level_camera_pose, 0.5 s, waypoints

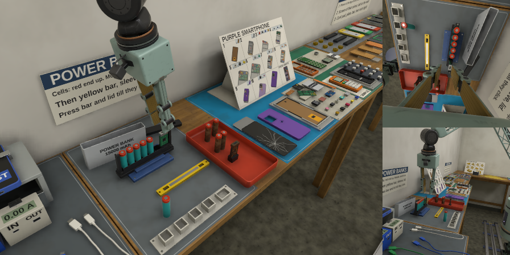R -70 451 613, 15 98 14, -66 0 75, 36. Camera 597, 2 61 79, 100 -3 0
R482613403515598514434500575036

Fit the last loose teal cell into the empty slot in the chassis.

R488622356500600500434500575036
